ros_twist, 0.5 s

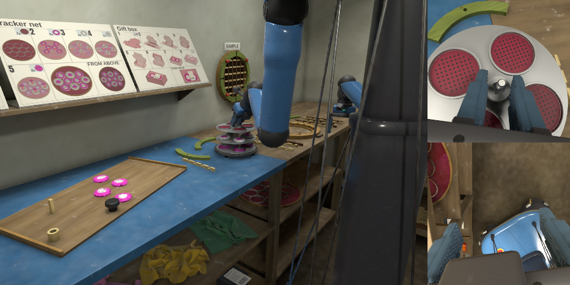R 572 -187 857, 0 0 -100, -42 -91 0, 94. L 578 308 907, 59 31 -74, 47 -89 0, 27. Base. Camera -789 405 1233, 95 1 -30, 0 -100 -1

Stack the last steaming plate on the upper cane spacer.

right_twist: {linear: {x: 0.000, y: 0.000, z: 0.000}, angular: {x: 0.00, y: 0.00, z: 0.00}}
right_gripper: {position: 0.094}
left_twist: {linear: {x: 0.001, y: 0.001, z: -0.011}, angular: {x: 0.00, y: 0.00, z: 0.00}}
left_gripper: {position: 0.042}
cmd_vel: {linear: {x: 0.000, y: 0.000}, angular: {z: 0.000}}
